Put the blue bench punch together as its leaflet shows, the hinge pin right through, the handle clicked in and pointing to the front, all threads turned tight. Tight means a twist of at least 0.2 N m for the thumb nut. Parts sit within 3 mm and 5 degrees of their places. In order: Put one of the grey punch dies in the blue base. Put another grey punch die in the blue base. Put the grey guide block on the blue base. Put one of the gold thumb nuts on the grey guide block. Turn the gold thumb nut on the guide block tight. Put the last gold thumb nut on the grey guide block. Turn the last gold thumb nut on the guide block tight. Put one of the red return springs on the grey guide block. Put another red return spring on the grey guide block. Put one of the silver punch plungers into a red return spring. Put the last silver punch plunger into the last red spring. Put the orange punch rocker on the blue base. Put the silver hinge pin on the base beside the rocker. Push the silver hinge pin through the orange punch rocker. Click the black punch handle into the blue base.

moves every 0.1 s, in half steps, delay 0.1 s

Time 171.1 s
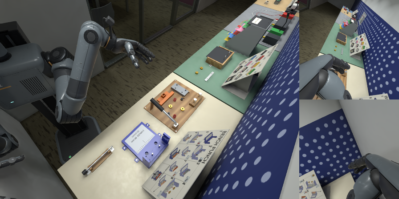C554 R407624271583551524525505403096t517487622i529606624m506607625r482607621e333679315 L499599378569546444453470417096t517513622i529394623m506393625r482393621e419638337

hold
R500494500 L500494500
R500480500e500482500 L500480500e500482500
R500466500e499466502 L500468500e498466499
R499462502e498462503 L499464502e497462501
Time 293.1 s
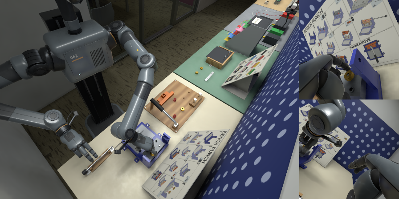C554 R434682309537587467565450443096t517487622i529606623m506607625r487540567e315625348 L505703317517598497403518519050t517496623i528404624m506456575r487460566e502621398

L499498502i499507501
Li499508501
Li499509501
L491500496i499509501
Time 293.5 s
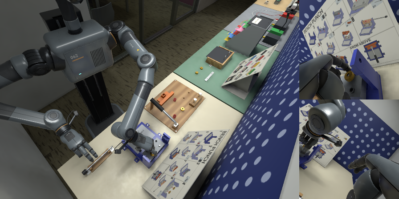C554 R434682309537587467565450443096t517487622i529606623m506607625r487540567e315625348 L505703317517598497404517520049t517496623i528406625m506456575r487460566e502621398

L482500488
L473500487i499510500
L467500492
L468500505i499512500
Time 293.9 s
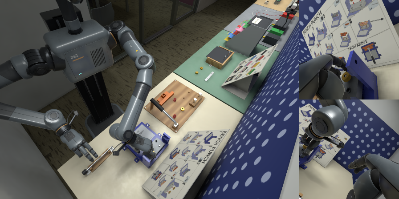C554 R434682309537587467565450443096t517487622i529606623m506607625r487540567e315625348 L503703315517598497404518520048t517496623i528407624m506456575r487460566e500621397

R499498502 L471498519i499512501
L483498530i499509501
L498500532i500502500
L507500529i501495500
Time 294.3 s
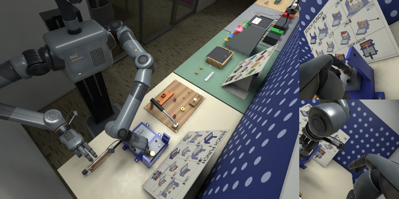C554 R434682309537587467565450442096t517487622i529606623m506607625r487540567e315625348 L498702317517598497404518521043t517496623i527418625m506456575r487460566e500621397

L515500524i501493500
L519500515i501494500
L524500506i501494500
L525500495i501493499
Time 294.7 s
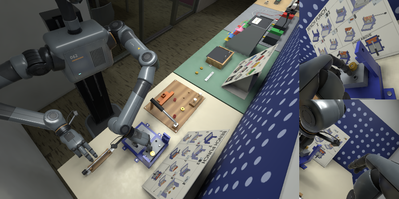C554 R434682309537587467565450443096t517487622i529606623m506607625r487540567e315625348 L501703323517598497404517520044t517496623i527416625m506456575r487460566e505619400

L524500482i501492499
L517500470i501491499
L504500464i501492499
L490500465
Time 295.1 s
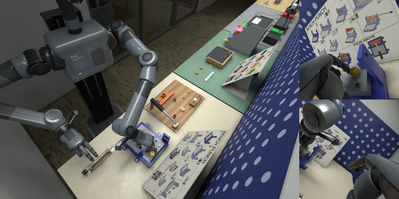C554 R434681310537587467565450443096t517487622i529606623m506607625r487540567e315625348 L505703320517598497403517519048t517496623i528408624m506456575r487460566e505620400

L479498470i500501500
L474498481i500503501
L473498494i500505501
L475500505i499507501
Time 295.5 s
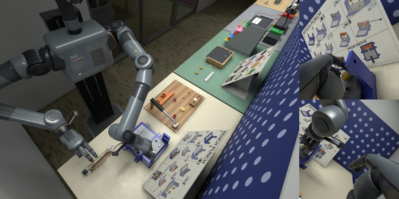C554 R434682309537587467565450442096t517487622i529606623m506607625r487540567e315625348 L502703315517598497404517520050t517496623i528403624m506456575r487460566e500621397

L477500516i499510501
L484500528i499511501
L495500537i499511501
R503498507 L511502541i499508501
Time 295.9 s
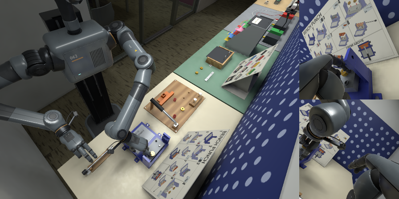C554 R433682308537587467565450442096t517487622i529606623m506607625r487540567e315625348 L497702317517598496404518522046t517496623i527411625m506456575r487460566e500620396

L521500530i500502501
L524500518
R499500497 L522502503i500497500
R497500498 L518500490i500496499
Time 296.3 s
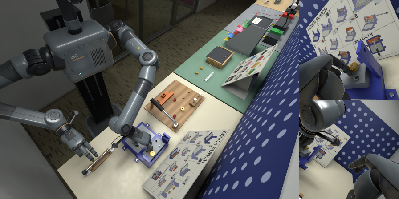C554 R434682310537587467565450443096t517487622i529606623m506607625r487540567e315625348 L502702323517598497404517520044t517496623i527416626m506456575r487460566e505619400

L518500483i501494499
R499500497 L514500471i501491499
L505500463i501490499
L493498467
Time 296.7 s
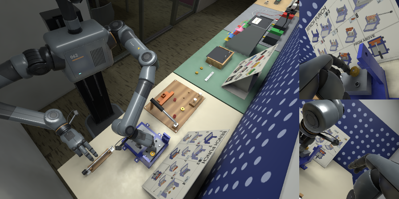C554 R434681310537587467565450443096t517487622i529606623m506607625r487540567e315625348 L505703320517598497403518519047t517496623i528410625m506456575r487460566e504619400

L489498481
hold
L496498502i500504501
Li499506501
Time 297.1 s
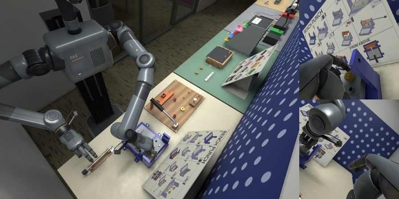C554 R434682309537587467565450443096t517487622i529606623m506607625r487540567e315625348 L504703317517598497404517520050t517496623i528404624m506456575r487460566e502620398

R502500501 L497500501i499508501
Li499509501
Li499509501
L491500496i499510501
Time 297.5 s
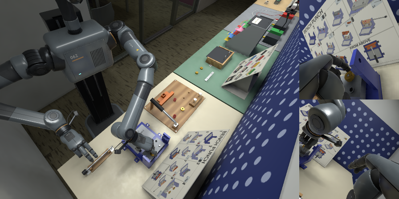C554 R434682309537587467565450442096t517487622i529606623m506607625r487540567e315625348 L505703317517598497404518520049t517496623i528406624m506456575r487460566e502620398

L482500488i499510501
L473500487i499511501
L467500492
L468500505i499513501
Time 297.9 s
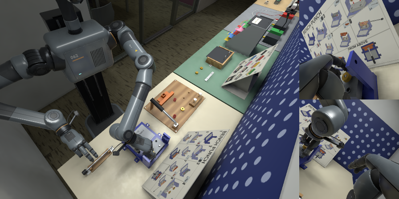C554 R434682309537587467565450442096t517487622i529606623m506607625r487540567e315625348 L503703315517598497404518520048t517496623i528407625m506456575r487460566e500621397

L472500520i499513501
L486498529
L496498531i500501500
L506500528i501494499e525500516
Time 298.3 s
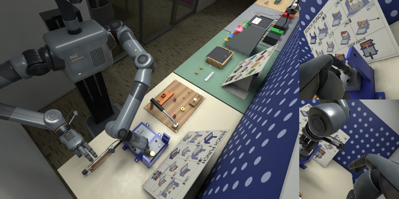C554 R434682309537587467565450442096t517487622i529606623m506607625r487540567e315625348 L498702317517598497404518521042t517496623i527419626m506456575r487460566e500620397

L513502523i501492499e523502515
L519502515
L524498506i501494500
L528498497i501492500
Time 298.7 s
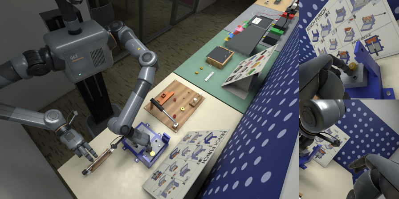C554 R434682309537587467565450443096t517487622i529606623m506607625r487540567e315625348 L500703323517598497404517520043t517496623i527417625m506456575r487460566e505620400

L525500483i501491500
L523498477i501490499
L519498479i501491499
L512496486
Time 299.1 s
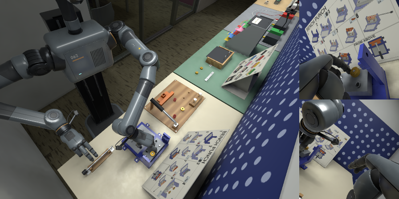C554 R434681309537587467565450443096t517487622i529606623m506607625r487540567e315625348 L506702321517598497403517519048t517496623i528409625m506456575r487460566e505620400

L506498494i500501500
Li500504501
L501500503
hold
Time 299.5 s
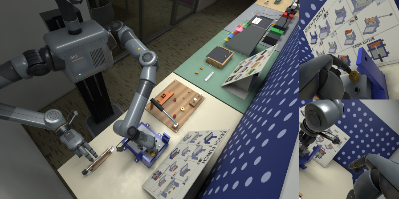C554 R434681309537587467565450443096t517487622i529606623m506607625r487540567e315625348 L507702319517598497404517520047t517496623i528409625m506456575r487460566e505620400

Li500501500
L501490498i500501500
L504472498499498502500
L509464494497494508500
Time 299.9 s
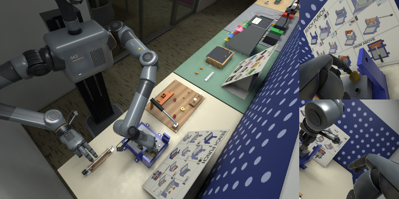C554 R434682309537587467565450442096t517487622i529606623m506607625r487540567e315625348 L507701319517598497404517520046t517496623i527411625m506456575r487460566e505619400

L513472487496486514500
L517486482493480517500
L515494481493480517500
L514494483495484516500
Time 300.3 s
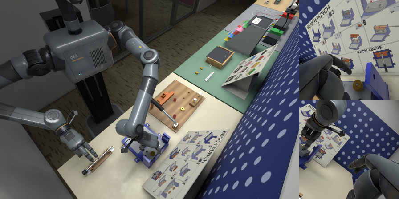C554 R434682309537587467565450443096t517487622i529606623m506607625r487540567e315625348 L510696316507600494401508508046t517496623i527411625m506456575r487460566e506618401

L510494488494486513500
L506496494496490509500
hold
hold
